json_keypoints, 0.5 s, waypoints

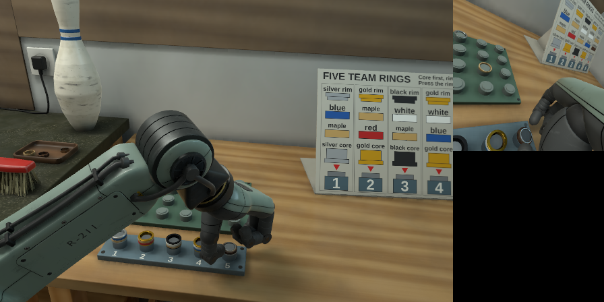R 320 -442 30, 1 0 -100, 64 -77 1, 19, tips 22 30 129, 23 83 131, 8 52 89, -13 49 79. Camera -110 -392 414, 90 -7 -42, -6 -100 4
{"arm": {"points": [318.7, -442.2, 150.3, 307.6, -427.7, 30.1, 332.6, -457.3, 30.4], "thumb": [22.3, 29.7, 129.1], "index": [22.8, 82.8, 130.8], "middle": [8.1, 52.4, 89.4], "ring": [-13.2, 48.7, 79.4]}}

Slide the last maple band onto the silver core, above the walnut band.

{"arm": {"points": [334.7, -438.8, 167.4, 323.7, -424.3, 47.3, 348.6, -453.9, 47.6], "thumb": [22.4, 29.5, 129.2], "index": [22.8, 82.8, 130.7], "middle": [8.2, 52.4, 89.6], "ring": [-13.3, 48.6, 79.1]}}
